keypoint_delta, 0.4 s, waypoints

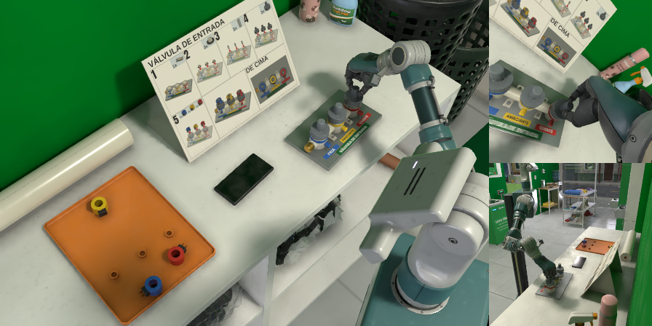R 305 1118 1051, -2 100 3, -69 -4 73, 6, tips 16 32 124, 15 61 125, 7 45 63, -10 43 56, -22 42 51. Base. Camera 2127, 0 81 58, 100 -1 0

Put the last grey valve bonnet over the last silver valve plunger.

R500500500504500496497500504t491497500i508503500m500500504r500499503l500499502 B500500500
